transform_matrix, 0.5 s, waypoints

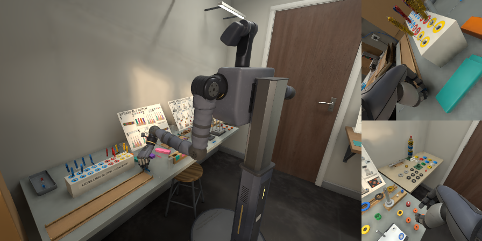R 458 -482 224, 37 21 -90, 50 -87 0, 5, tips 15 32 125, 15 61 125, 7 43 74, -10 40 66, -21 39 59. L 335 428 15, -17 -4 -98, 27 -96 0, 0, tips 15 -37 124, 16 -59 125, 6 -44 73, -10 -40 65, -22 -39 59. Base. Camera -482 758 603, 77 -55 -32, -58 -81 1
right matrix: 0.783 0.500 0.370 0.458 0.453 -0.866 0.212 -0.482 0.427 0.001 -0.904 0.224; gripper: 0.005; thumb: 0.015 0.032 0.125; index: 0.015 0.061 0.125; middle: 0.007 0.043 0.074; ring: -0.010 0.040 0.066; little: -0.021 0.039 0.059
left matrix: 0.947 0.272 -0.171 0.335 0.268 -0.962 -0.044 0.428 -0.177 -0.004 -0.984 0.015; gripper: 0.000; thumb: 0.015 -0.037 0.124; index: 0.016 -0.059 0.125; middle: 0.006 -0.044 0.073; ring: -0.010 -0.040 0.065; little: -0.022 -0.039 0.059
base: 0.000 0.000 0.000

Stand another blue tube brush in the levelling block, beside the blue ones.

right matrix: 0.783 0.500 0.370 0.459 0.453 -0.866 0.212 -0.482 0.426 0.001 -0.905 0.224; gripper: 0.006; index: 0.015 0.062 0.125; ring: -0.010 0.040 0.065; little: -0.021 0.039 0.060
left matrix: 0.947 0.271 -0.172 0.335 0.266 -0.963 -0.048 0.427 -0.178 0.000 -0.984 0.021; gripper: 0.001; thumb: 0.015 -0.039 0.123; index: 0.015 -0.056 0.125; middle: 0.006 -0.044 0.071; ring: -0.010 -0.040 0.064; little: -0.021 -0.039 0.058
